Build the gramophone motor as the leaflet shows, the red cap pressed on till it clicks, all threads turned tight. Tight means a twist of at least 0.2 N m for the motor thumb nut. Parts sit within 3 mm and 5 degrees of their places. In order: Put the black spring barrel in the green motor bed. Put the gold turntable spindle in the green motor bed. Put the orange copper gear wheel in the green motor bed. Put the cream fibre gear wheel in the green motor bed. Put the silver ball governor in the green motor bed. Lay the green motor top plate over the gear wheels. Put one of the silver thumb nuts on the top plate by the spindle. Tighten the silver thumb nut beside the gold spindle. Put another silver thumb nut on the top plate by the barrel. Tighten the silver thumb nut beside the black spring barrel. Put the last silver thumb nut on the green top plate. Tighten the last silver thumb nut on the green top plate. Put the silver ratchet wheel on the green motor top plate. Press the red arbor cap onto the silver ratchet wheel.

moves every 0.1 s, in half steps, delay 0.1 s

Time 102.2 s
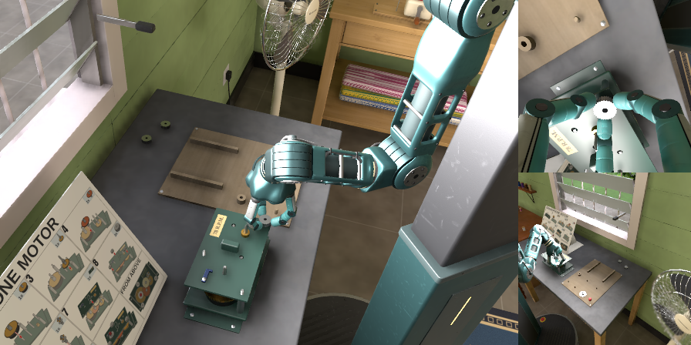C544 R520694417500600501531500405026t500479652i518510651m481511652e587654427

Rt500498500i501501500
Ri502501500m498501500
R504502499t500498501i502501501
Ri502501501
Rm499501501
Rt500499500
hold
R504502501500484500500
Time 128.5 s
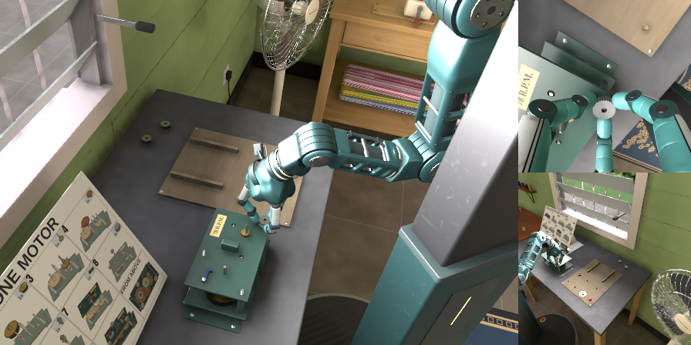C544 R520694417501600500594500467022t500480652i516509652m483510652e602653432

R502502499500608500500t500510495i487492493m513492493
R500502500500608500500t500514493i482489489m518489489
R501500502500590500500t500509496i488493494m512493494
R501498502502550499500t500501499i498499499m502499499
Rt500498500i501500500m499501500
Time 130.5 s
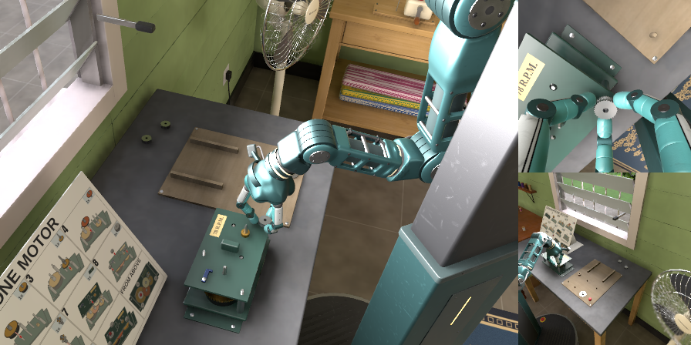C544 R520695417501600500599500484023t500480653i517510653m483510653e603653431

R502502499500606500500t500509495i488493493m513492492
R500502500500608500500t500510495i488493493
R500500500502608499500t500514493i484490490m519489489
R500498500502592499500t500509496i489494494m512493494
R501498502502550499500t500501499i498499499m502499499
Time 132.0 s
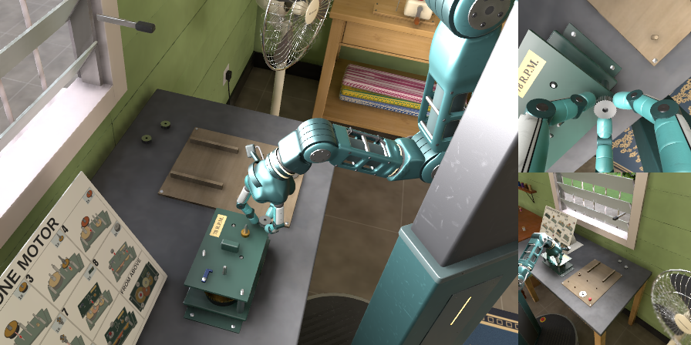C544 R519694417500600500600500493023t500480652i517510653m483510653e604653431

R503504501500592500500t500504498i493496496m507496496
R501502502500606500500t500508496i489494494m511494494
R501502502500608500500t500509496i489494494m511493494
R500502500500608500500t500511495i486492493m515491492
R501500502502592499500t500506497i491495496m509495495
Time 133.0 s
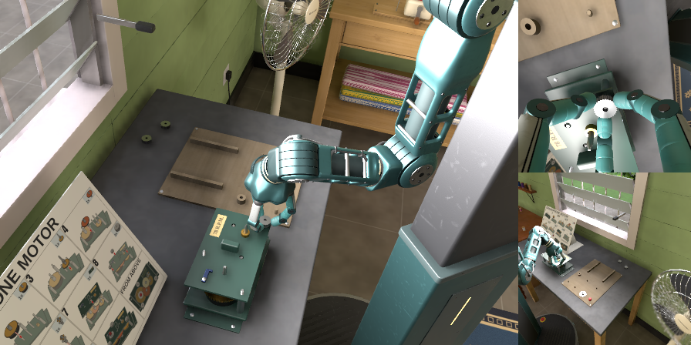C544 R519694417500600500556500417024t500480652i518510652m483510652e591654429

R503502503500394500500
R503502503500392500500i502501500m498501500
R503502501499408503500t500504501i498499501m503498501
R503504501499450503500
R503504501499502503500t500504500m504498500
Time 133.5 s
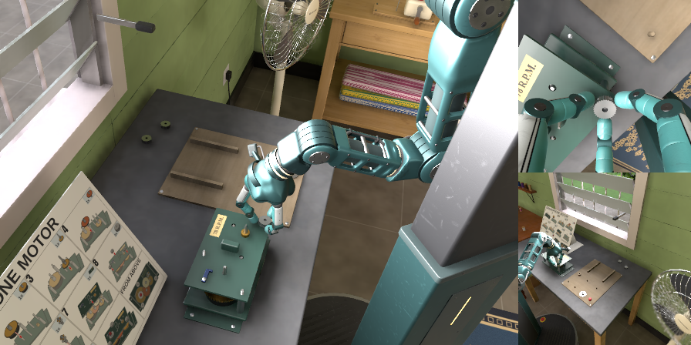C544 R519694417501600501600500492026t500479652i519511652m481511653e603653431

R504504501498556501500t500502499i498499499m503498498
R504504501500592500500t500505498i494496497m507496497
R503502501500606500500t500507497i492495496m508495496
R503502501500608500500t500509496i490494495m510494495
R503502501500608500500t500511495i489493494m512493493
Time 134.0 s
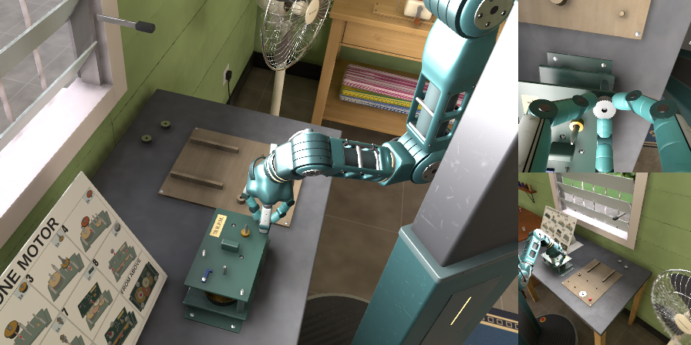C544 R520695417500600500574500433021t500481652i516509652m484509652e598654431

R503500501500592500500t500506498i493496497m508496497
R503500501502550499500t500501500i499499500m501499500
Rt500499500i501501500m499501500
R503500501t500498500i501501500m498501500
Rt500497500i502501500m498501500
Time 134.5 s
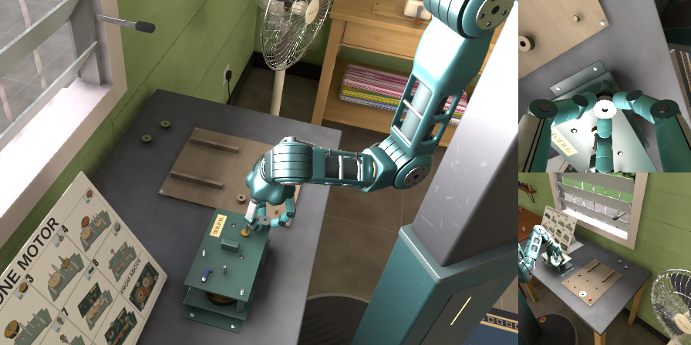C544 R520694417500600501530501405023t500480653i517510652m483510653e588654427

Rt500497500i502501500m498501500
Rt500497500i503502500m498501500
Rt500497500i502501500m498501500
R502502499498486501500m498501500
R502502499498448501500
R504502501500410500500i501500500
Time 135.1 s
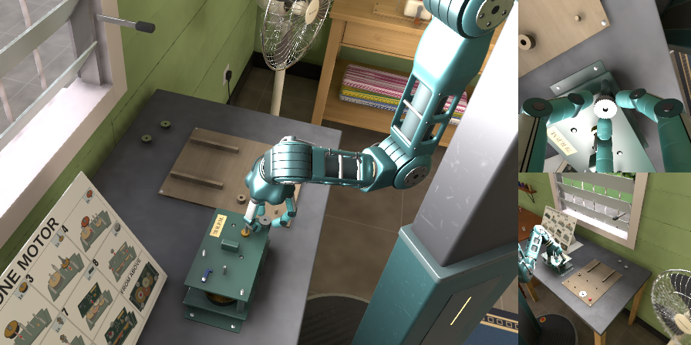C544 R519694417500600500534500406031t500476653i520512652m480512653e588654427

R505502503500394500500
R505502503500392500500
R503502501499394503500
R503502501499406503500t500504500i497498500m504498500
R501504502499446503500t500505500i496498500
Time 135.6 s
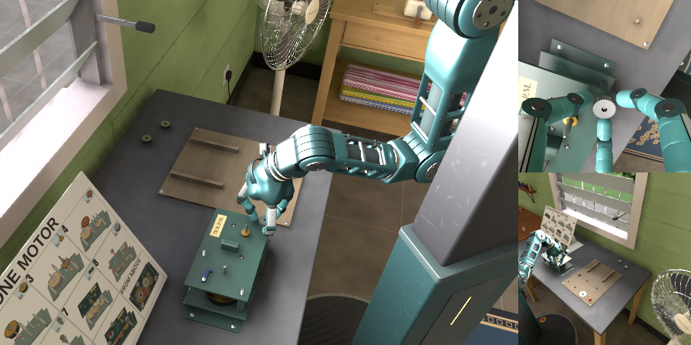C544 R520694417501600500598499479032t500475653i521512652m479512653e603653431

R501504502499496503500t500505500i496498500m505497500
R505504503500552500500t500501499i499499499m502499499
R505504503500590500500t500507497i492495496m509495496
R503502501501606502500t500512495i486492493m514492492
R500502500500608500500t500516493i481489490m520489489
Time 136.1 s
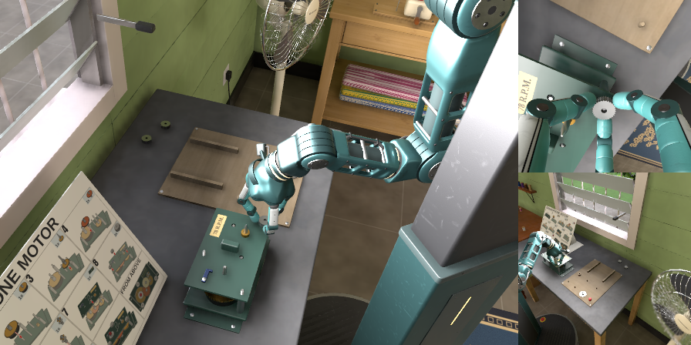C544 R520695417501600500592499460022t500480652i517510651m483510652e600653432

R500502500500608500500t500516492i482489489m521488487
R500500500500594500500t500510496i488493494m514492493
R500498500500554500500t500502499i497498499m503498499
R500498500500504500500t500499500i501500500m499501500
R501500502500448500500t500498500i501501500m498501500
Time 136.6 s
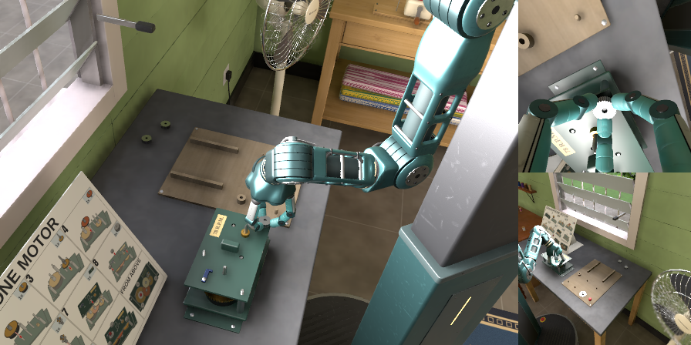C544 R520695417500600500531500405020t500482652i516509651m484509652e588654427

R503500501500408500500t500498500i501501499m498501500
R504502501500394500500t500497500i501500499m497502500
R504502501500394500500
R503502501500392500500
R501502502499406503500t500503500i499499501m503498500
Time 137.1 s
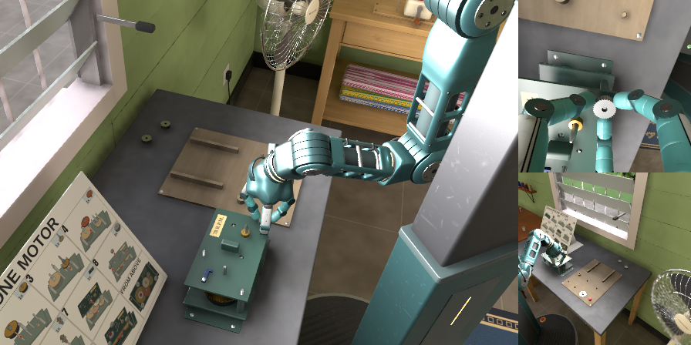C544 R520694417501600501588499452027t500478652i518510651m481511652e599654431

R501504502499446503500t500504500
R503504501499496503500i498499501
R504504501498552501500t500501500i497498499m503498499
R505504503498590501500t500507496i489494494m511494494
R503502501500606500500t500513493i483490490m517490490
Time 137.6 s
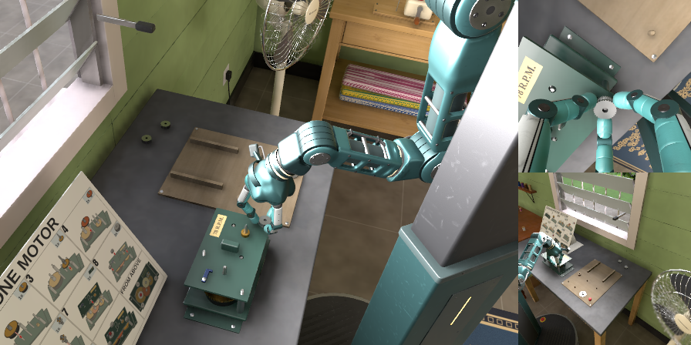C544 R520695417500600500597500478022t500481652i517510652m483510652e602653432

R502502499500608500500t500513493
R500502500500608500500t500514493i483490490m518489489
R501500502500594500500t500510496i488493494m513493493
R503498501502554499500t500502499i497498499m503498499
R500498500502504499500t500499500i501500500m499500500
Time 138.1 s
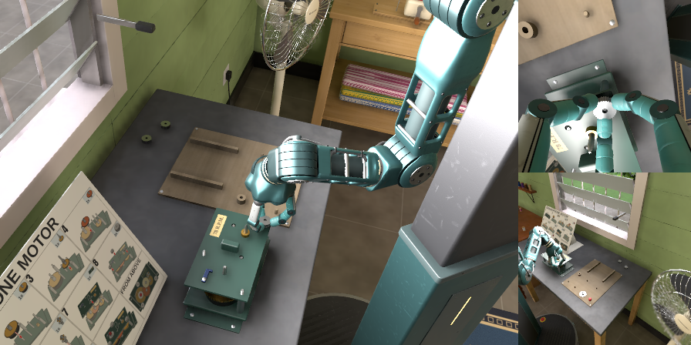C544 R520695417500600500538500407019t500483651i515509651m485509651e589654428

R503500501499448498500t500498500i501501500m499501500
R503500501497410499500t500498500i501501500m498501500
R504502501500396500500t500498500i501500499m498501500
R504502501501392502500m498501500
R503502501498392501500t500499500
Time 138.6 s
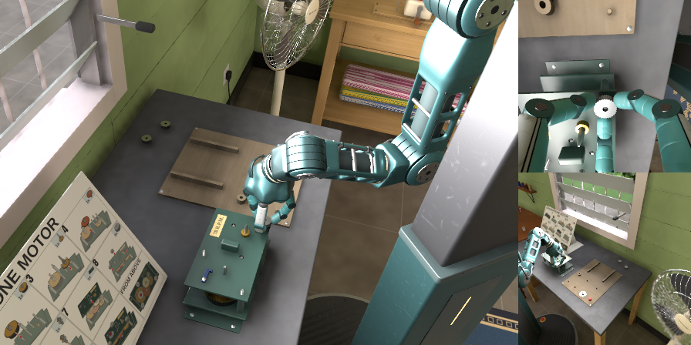C544 R519694417501600500576500435025t500479651i518510652m482510652e596654431

R501502502498406501500t500502501i499499501m502499501
R501504502499446503500
R503504503499496503500t500503501m503498501
R505504503498550501500t500501500i500500501m501500500
R504504501500590500500t500506497i492495496m509495495
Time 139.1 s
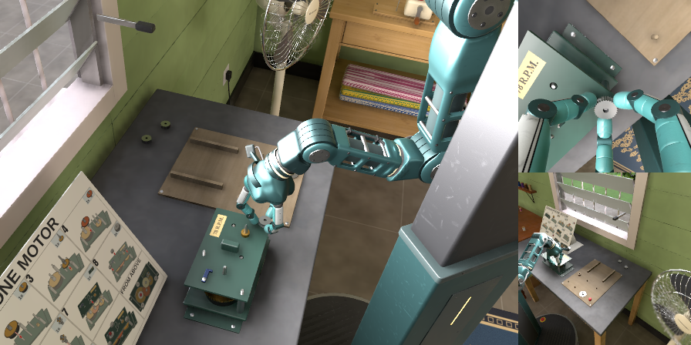C544 R519695417500600500600500491023t500481652i518510652m483510653e603653431

R502502499500606500500t500514493i483490490m518490489
R503502501500608500500t500521489i475486484m525485483
R501502502500608500500t500521488i476486483m526485482
R502500499502594499500t500514493i484491490m517490490
R502498499502554499500t500502499i496498498m504498498
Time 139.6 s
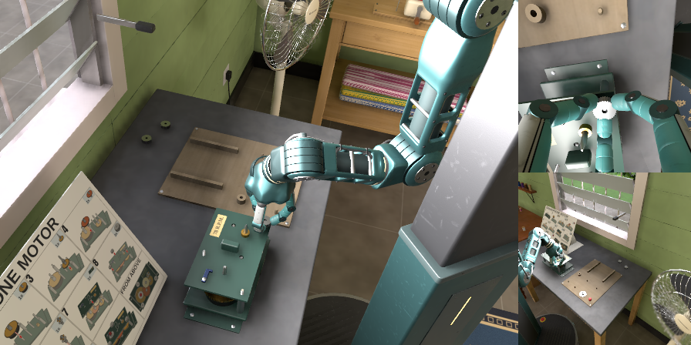C544 R520695417500600500544500410018t500483651i515509651m485509651e589654428

Rt500499500i501501500m499500500
R503498501500502500500t500498500i501501500m498501500
Rt500498500i501501500m498501500
Rt500497500i502501500m498501500
Rm498501500
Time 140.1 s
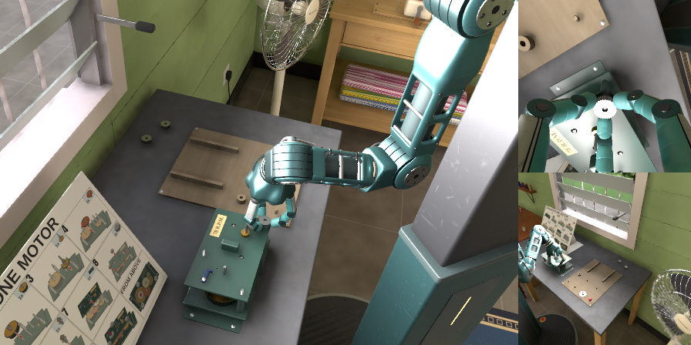C544 R520694417500600500530500405024t500480652i518510652m482510652e587654427

R503502501500486500500t500498500
R503504501500446500500t500498500i501501500m498501500
R504504501500410500500i502501500
R505502503500396500500i502501501
R505502503498392501500m499501501
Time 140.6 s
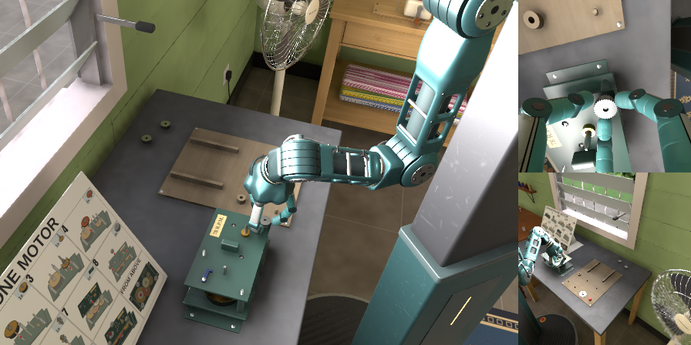C544 R519695417501600500562500422030t500476652i520511652m480512652e593654430

R503502501498392501500t500499501
R501502502499406503500t500503500i497498500m502499500
R501502502499446504500t500504500i496497500m504497500
R503504501499496503500t500505500i496497500
R504504501500552500500t500504500i496497500m504498500
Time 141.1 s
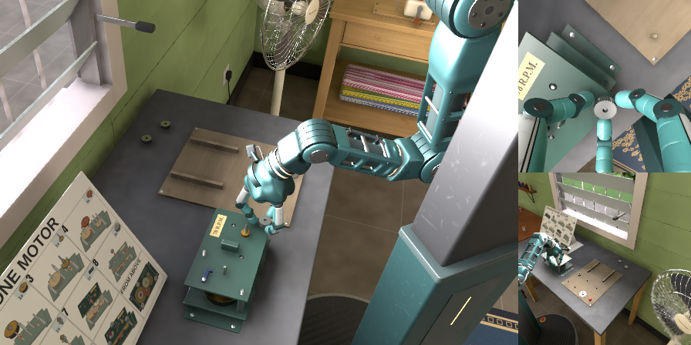C544 R519694417500600500600500494027t500478652i519511652m481511652e604653431

R504504501500590500500t500504500i496498500m504498500
R503502501500604500500t500505497i492495496m508495496
R503502501500608500500t500514493i482490489m518489489
R500502500500608500500t500519489i477487484m524486483
R500500500502594499500m523486484
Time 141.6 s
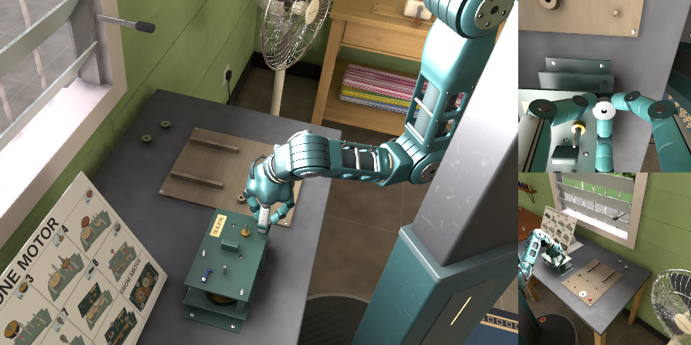C544 R520695417500600500568500427019t500482652i515509652m484509652e595654430

R501500502502554499500i477487484m524486484
R501498502500518500500t500519490i475486483m525485483
Rt500520489i475485482m526485482
hold
Rt500513493i483490489m518489489
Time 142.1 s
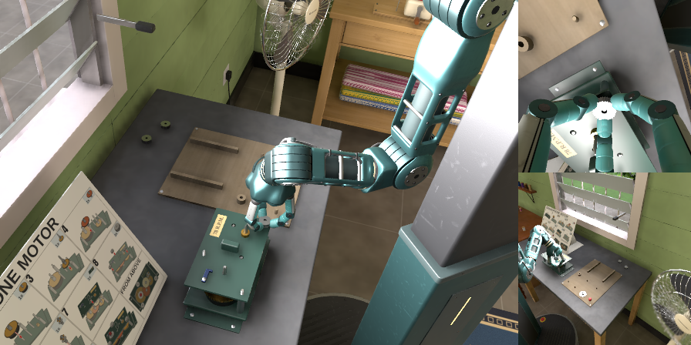C544 R520695417500600500530500405018t500483651i515508652m485509652e588654427

Rt500503499i496497498m505497498
R501498502500488500500t500499500i501500500m499500500
R501498502500454500500t500499500i501500500m499501500
R503500501498420501500t500498500i501500500m499501500
R503500501498408501500t500498499i501500499m498501499
R504502501500408500500t500497500i501501499m497501500
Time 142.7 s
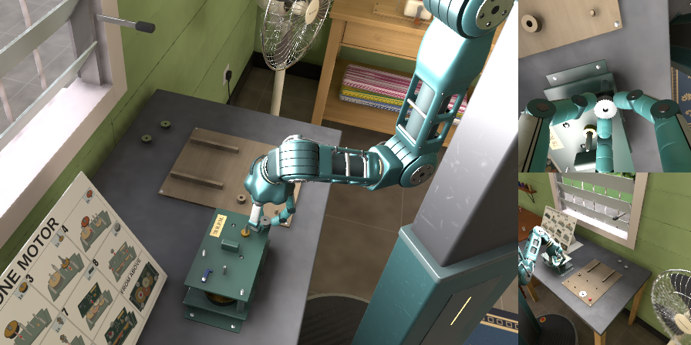C544 R519695417501600500559500419023t500480652i518510653m483510652e592654429

R504502501501408502500t500499500m498501500
R503502501499418503500t500502502i497498501m502499501
R501502502499454503500t500502501i497498501
R503504503501496502500t500504501m504498501
R504504501500544500500t500501499i498499499m501499499
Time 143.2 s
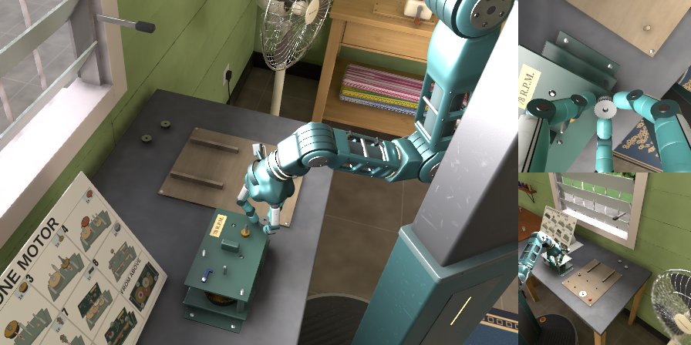C544 R519694417500600500597500478023t500480653i517510653m482510653e602653432

R503504501500578500500t500507497i491495495m509495495
R503504501500592500500t500512494i484491491m515491491
R502502499500594500500t500518491i478487486m522487486
R502500499500594500500t500520489i474485483m526485483
R500500500500584500500
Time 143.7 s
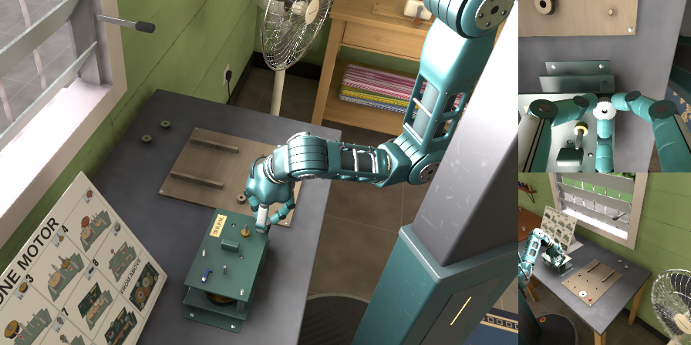C544 R520695417500600500557500418018t500483651i515509652m484509651e591654429

R500500500500548500500
hold
Rm524486484
hold
Rt500513494i483490490m517490491
